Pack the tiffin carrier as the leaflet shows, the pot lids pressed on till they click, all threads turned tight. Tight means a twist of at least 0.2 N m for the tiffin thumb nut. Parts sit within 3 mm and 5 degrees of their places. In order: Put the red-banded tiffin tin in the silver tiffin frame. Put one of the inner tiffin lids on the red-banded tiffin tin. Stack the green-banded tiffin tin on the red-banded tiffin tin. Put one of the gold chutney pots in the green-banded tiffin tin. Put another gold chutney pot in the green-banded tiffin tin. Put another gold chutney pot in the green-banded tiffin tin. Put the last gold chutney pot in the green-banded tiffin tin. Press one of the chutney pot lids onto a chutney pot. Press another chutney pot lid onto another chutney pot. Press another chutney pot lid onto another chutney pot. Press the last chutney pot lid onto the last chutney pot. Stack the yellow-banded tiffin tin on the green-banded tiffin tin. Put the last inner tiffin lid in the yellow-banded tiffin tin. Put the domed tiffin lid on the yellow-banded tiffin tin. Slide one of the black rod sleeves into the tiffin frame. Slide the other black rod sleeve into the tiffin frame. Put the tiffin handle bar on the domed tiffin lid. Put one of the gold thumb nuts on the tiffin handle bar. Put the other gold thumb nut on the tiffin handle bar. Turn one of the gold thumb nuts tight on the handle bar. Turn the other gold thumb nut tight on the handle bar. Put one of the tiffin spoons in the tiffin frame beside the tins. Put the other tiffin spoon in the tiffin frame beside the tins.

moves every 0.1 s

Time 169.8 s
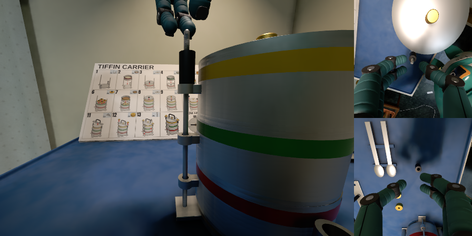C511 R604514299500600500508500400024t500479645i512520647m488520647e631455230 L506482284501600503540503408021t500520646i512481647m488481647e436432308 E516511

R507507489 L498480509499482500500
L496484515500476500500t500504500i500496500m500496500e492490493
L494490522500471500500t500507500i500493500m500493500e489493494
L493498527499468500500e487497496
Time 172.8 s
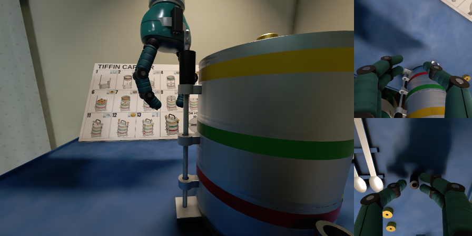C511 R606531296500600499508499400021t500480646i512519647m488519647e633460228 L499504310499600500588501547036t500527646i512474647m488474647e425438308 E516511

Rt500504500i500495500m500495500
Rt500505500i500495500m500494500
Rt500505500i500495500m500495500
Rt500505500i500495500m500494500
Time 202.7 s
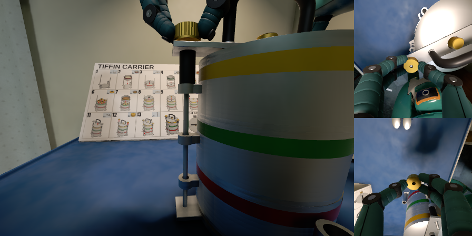C511 R569489304499600500524501403018t500482645i512517647m488516647e617439247 L506484284500600501590501456017t500517645i512482647m488482646e436432307 E516511

R477460482499484500500e489479499
R474467479500484500500
R471477476500484500500
R471492476499485500500
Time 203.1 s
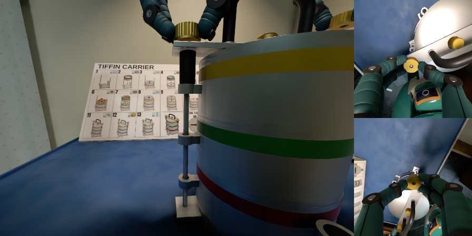C511 R559475296499600500544501410018t500482645i512517647m488516647e613432247 L506485284500600501590501456017t500517645i512482647m488482646e436432307 E516511

R474504479500486500500 Li500511496m500507498
R482514486500489500500
R490518492499491500500
R496513497
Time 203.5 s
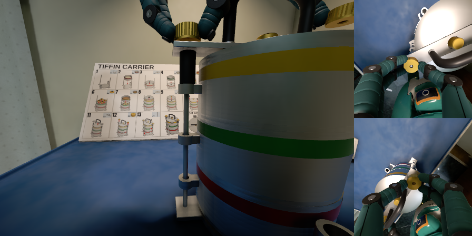C511 R550478289500600500560500420018t500482645i512517647m488516647e611433249 L506484285500600501590501456017t500517645i512483647m488482646e436432307 E516511

hold
L500501500
hold
hold
R501502501500500501500
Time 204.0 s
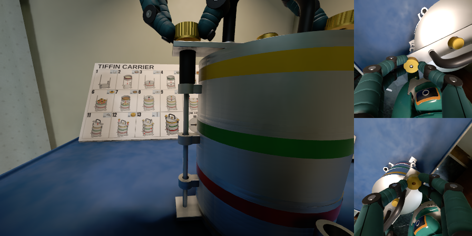C511 R549480288499600499562500422018t500482645i512517647m488516647e611433249 L506485284500600501590501456017t500517645i512483647m488482646e436432307 E516511

R501504501501500501500
R501505500
R500504500
R500504500
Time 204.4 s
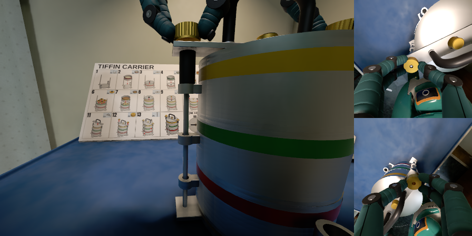C511 R549482288498600500562501422018t500482645i512517647m488516647e612434249 L506485284500600501590501456017t500517645i512483647m488482646e436432307 E516511

R500505500
R500505500
R500505500
R500505500
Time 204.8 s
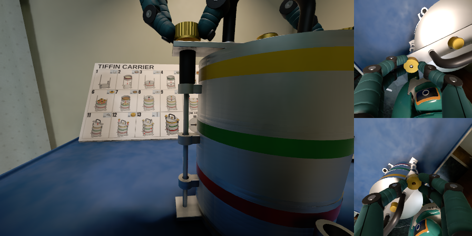C511 R549484288499600500562501422018t500482645i512517647m488516647e612435249 L506485284500600501590501456017t500517645i512483647m488482646e436432307 E516511

R500505500
hold
hold
R500500500 L500500500
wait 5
